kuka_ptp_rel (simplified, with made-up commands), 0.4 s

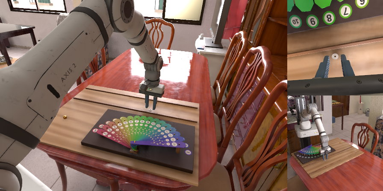R joints -5 56 77 0 47 -4, 708 62 35, 0 0 -100, -16 99 0, 27. Torso joints 482. Base. Camera 76 -258 513, 75 43 -51, 51 -86 3

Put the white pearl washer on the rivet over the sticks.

PTP_REL {A1 0.03, A2 1.13, A3 -0.17, A4 0.01, A5 -0.93, A6 -0.04}
